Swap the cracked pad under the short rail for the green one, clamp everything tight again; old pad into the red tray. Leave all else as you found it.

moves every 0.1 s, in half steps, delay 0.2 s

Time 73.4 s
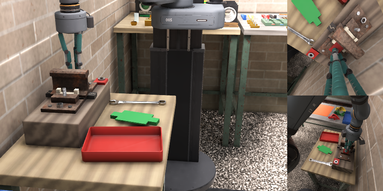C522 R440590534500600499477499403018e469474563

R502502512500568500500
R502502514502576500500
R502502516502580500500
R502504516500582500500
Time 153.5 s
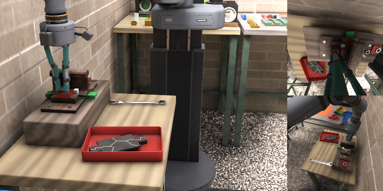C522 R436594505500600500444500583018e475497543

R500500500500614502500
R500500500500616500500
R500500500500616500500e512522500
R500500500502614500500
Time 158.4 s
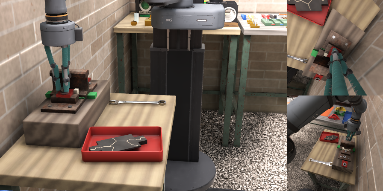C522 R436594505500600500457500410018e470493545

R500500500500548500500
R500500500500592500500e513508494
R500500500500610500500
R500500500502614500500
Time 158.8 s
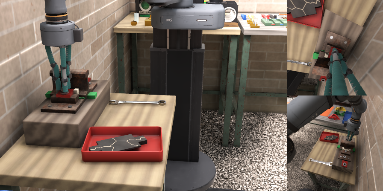C522 R436594505500600499436500423017e470493545

R500500500500616500500
R500500500500614500500
R500500500500614500500
R500500500500614502500
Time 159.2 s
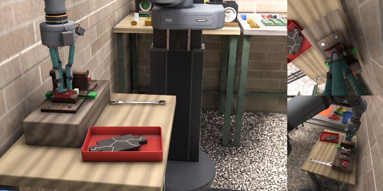C522 R436594505500600500400500499017e473495544

R500500500500614502500
R500500500500614500500
R500500500500614500500
R500500500500616500500
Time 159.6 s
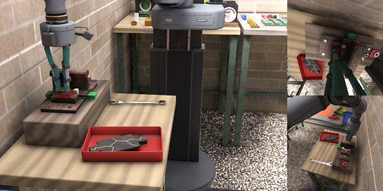C522 R436594505500600500435500576017e474497543

R500500500500614500500
R500500500502614502500
R500500500502614502500e513520496
R500500500500614500500
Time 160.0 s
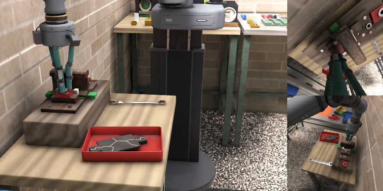C522 R436594505500600500527500596017e476500543

R500500500500616502500
R500500500500616502500
R500500500500614500500
R500500500500614500500
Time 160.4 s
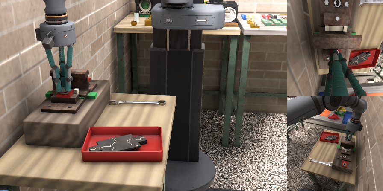C522 R436594505500600500586500551017e478503543

R500500500500614502500
R500500500500614502500
R500500500500614500500
R500500500500606500500
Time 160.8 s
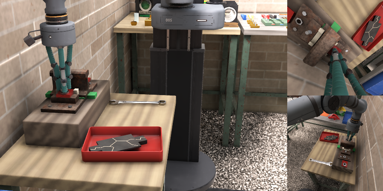C522 R436594505500600499594500467017e479506543

R500500500500568500500
R500500500500524500500
hold
hold
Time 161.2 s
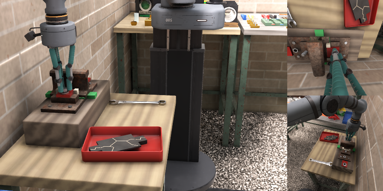C522 R436594505500600499557500418017e480509543

R500500500500450500511e496500497
R500500500500402500500
R500500500500386500500
R500500500500386500500
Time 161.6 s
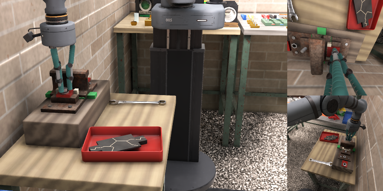C522 R436594505500600500576500435021e480509543

R500498502500384500500
R502500500500386498500
R500500500500386500500
R498500500500386500500
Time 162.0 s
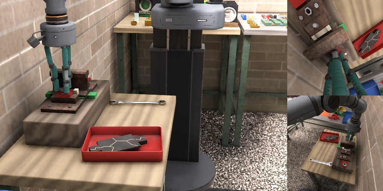C522 R436594505500600500599500516028e479505543

R500498500500386498500
R500500500500384498500
R500500500498386500500
R500500500498386500500
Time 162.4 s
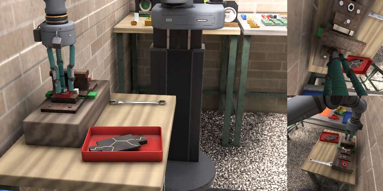C522 R436594505500600500551500586028e477501543

R500500500500384498500e494492503
R500500500500386498500
R500500500500388500500
R500500500500384500500
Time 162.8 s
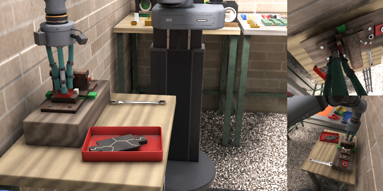C522 R436594505500600500467500594028e475498543

R500498500500384500500
R500500500500386498500
R500500500500384498500
R500500500500384500500
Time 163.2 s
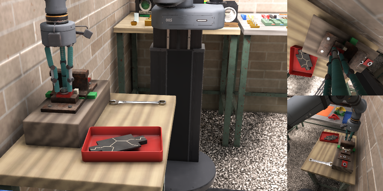C522 R436594505500600500407500536028e474496543

R500500500500386500500
R500500500500386498500
R500500502500386498500
R500500502500394500482
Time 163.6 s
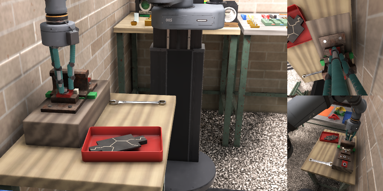C522 R436594505500600500419500442028e471494544

R500500500500434500500
R500500498500476500500
hold
hold
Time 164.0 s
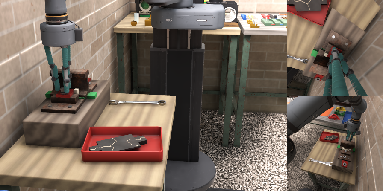C522 R436594505500600500458500409021e470493545

hold
R500500500500508500492
R500500500500550500500
R500500500500592500500
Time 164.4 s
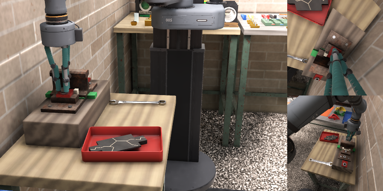C522 R436594505500600500457500410017e470493545

R500500500500610500500e513508496
R500500500500614500500
R500500500500614502500
R500500500500614502500
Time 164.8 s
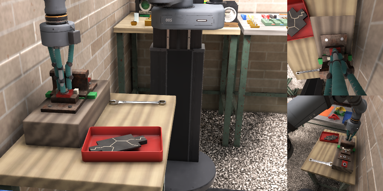C522 R436594505500600500410500456017e471494544

R500500500500614500500
R500500500500614500500
R500500500500616500500
R500500500500616500500
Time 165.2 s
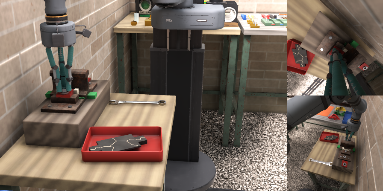C522 R436594505500600500409500541017e473496544

R500500500500616500500
R500500500500616502500
R500500500500614502500
R500500500500614500500e510516499
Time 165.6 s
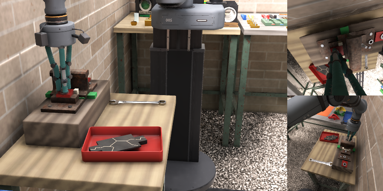C522 R436594505500600500484500599017e475499543

R500500500500612500500
R500500500500614500500
R500500500502614500500
R500500500502614500500
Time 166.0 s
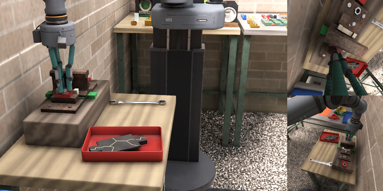C522 R436594505500600499556500583017e477501543

R500500500500614502500
R500500500500614502500
R500500500500616500500e508524501
R500500500500616500500
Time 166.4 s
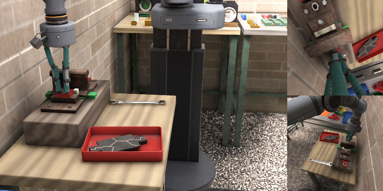C522 R436594505500600499599500511017e478504543

R500500500502614500500
R500500500502608500500
R500500502500568500500
hold
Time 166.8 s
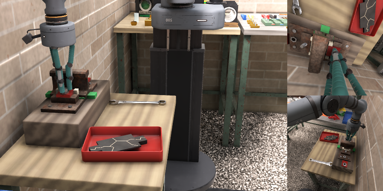C522 R436594505500600500566500425017e480510543

hold
hold
hold
R500500500502452500511
R500500500500404500500
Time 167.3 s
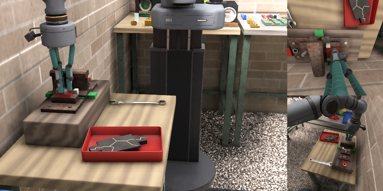C522 R436594505500600499558499419017e480510543

R500500500500388500500
R500500500500386500500
R502498498500386500500
R500500500500384500500
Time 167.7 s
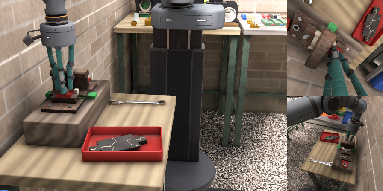C522 R436594505500600500596500473029e479507543

R500500500500384498500
R500500500500386498500
R498498500498386500500e496490501
R500500500498386500500
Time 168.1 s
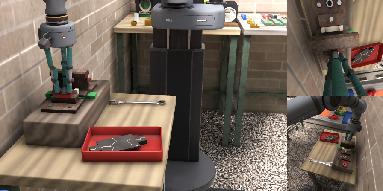C522 R436594505500600500582500557029e478503543

R502500500500384500500
R500500500500386498500
R498500500500388498500
R500500500500386500500
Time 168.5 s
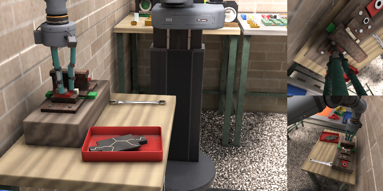C522 R436594505500600500509500600029e477500543

R502498498500384500500
R500500500500386498500
R498500502500388498500
R498500502500386500500
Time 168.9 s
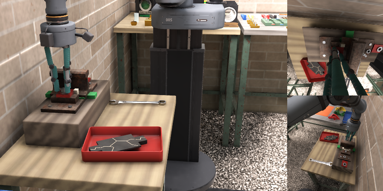C522 R436594505500600500430500571029e475497543

R500500500500384500500
R502500500500386498500
R500500500500386498500
R500500500500386500500
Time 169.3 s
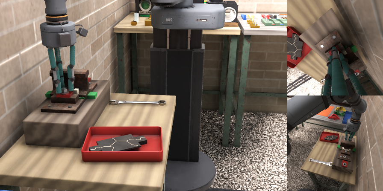C522 R436594505500600500402500481029e472495544

R502500500500386500500
R502500498500392498482
R500500500500434498500
R498500500500478500500
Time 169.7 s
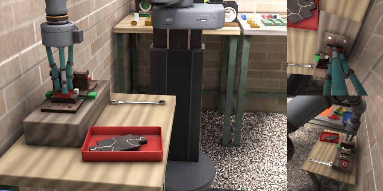C522 R436594505500600500450500414028e470493545

hold
hold
hold
R500500500500508500492
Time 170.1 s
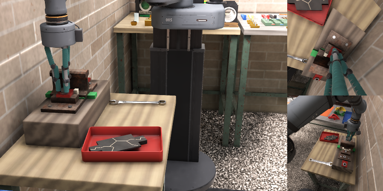C522 R436594505500600500458500409018e470493545

R500500500500548500500
R500500500500594500500
R500500500500614500500
R500500500500612500500e511510495
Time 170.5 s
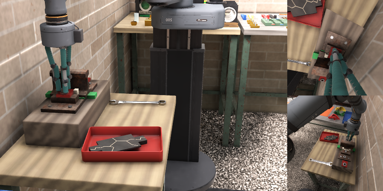C522 R436594505500600500437500422018e470494545

R500500500500466500500
hold
hold
hold
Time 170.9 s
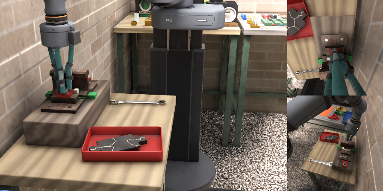C522 R436594505500600500422500437018e471495544

hold
R500500500500502500514
hold
hold
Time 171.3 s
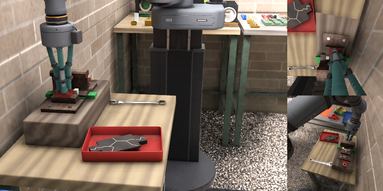C522 R436594505500600500426500433017e471494544

hold
hold
hold
R500492500
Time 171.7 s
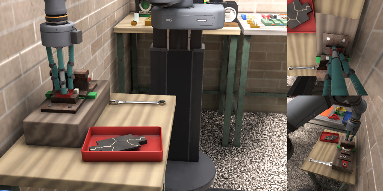C522 R436594505500600500425500434032e471494544

R500470500
R500446502
R499428506500504500500
R503430523500514500530
R507454555500536500500
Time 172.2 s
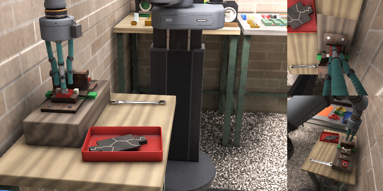C522 R436586505500600500425500434032e473489547

R510482588502556500500
R513498611502570498500
R514510621500578498500
R514524619500578500500
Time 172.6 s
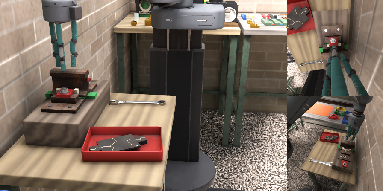C522 R437578519499600500408499461046e477476557

R515538615502578500500
R513550609502578498500
R511554598502572498500
R509550584502562498500
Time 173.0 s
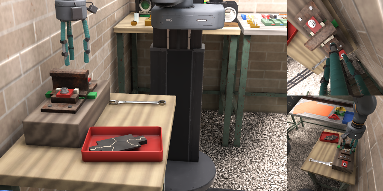C522 R440583542499600499401499513062e478471566

R507542564502548500500
R507536539502530500500
R505528521502514500500
hold
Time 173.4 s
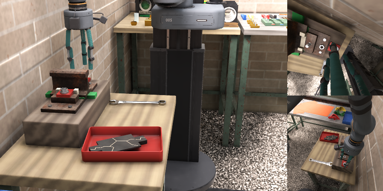C522 R441594561500600499418500557062e474472574

hold
R500500500500500500500
hold
hold
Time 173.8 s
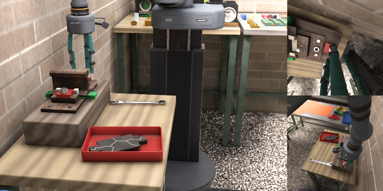C522 R442597564500600500422500562062e472474574

hold
hold
R498514500500502498500
R498528500
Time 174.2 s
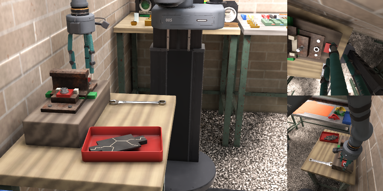C522 R442597564500600500422500563062e472474574

R498530500500502500500
R498524500
R500518500
R500516500
